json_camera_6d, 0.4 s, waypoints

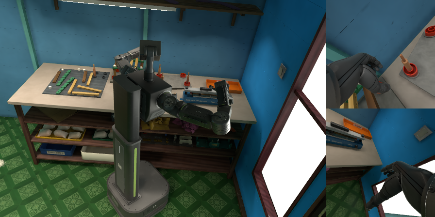R 397 -27 1619, -8 80 59, 78 -32 54, 81, tips 13 -10 103, 18 89 104, 3 90 105, -11 90 102, -24 88 86. L -106 -428 2265, -3 80 60, -24 58 -78, 47, tips 12 -10 104, 18 -69 105, 3 -69 105, -11 -69 103, -23 -71 91. Base. Camera 1184, 8 -80 -59
{"right": {"position": [0.397, -0.027, 1.619], "rotation": [-0.624, -0.506, 0.596, 0.777, -0.320, 0.542], "gripper": 0.081, "thumb": [0.013, -0.010, 0.103], "index": [0.018, 0.089, 0.104], "middle": [0.003, 0.090, 0.105], "ring": [-0.011, 0.090, 0.102], "little": [-0.024, 0.088, 0.086]}, "left": {"position": [-0.106, -0.428, 2.265], "rotation": [0.970, 0.165, -0.177, -0.240, 0.581, -0.778], "gripper": 0.047, "thumb": [0.012, -0.010, 0.104], "index": [0.018, -0.069, 0.105], "middle": [0.003, -0.069, 0.105], "ring": [-0.011, -0.069, 0.103], "little": [-0.023, -0.071, 0.091]}, "base": [0.000, 0.000, 0.000]}

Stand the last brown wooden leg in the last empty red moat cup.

{"right": {"position": [0.397, -0.027, 1.620], "rotation": [-0.624, -0.506, 0.596, 0.777, -0.321, 0.541], "gripper": 0.081, "thumb": [0.013, -0.010, 0.103], "index": [0.018, 0.089, 0.104], "middle": [0.003, 0.090, 0.105], "ring": [-0.011, 0.090, 0.102], "little": [-0.024, 0.088, 0.086]}, "left": {"position": [-0.261, -0.442, 2.230], "rotation": [0.995, -0.017, 0.100, 0.090, 0.601, -0.794], "gripper": 0.047, "thumb": [0.012, -0.010, 0.104], "index": [0.018, -0.069, 0.105], "middle": [0.003, -0.069, 0.105], "ring": [-0.011, -0.069, 0.103], "little": [-0.024, -0.071, 0.092]}, "base": [0.000, 0.000, 0.000]}
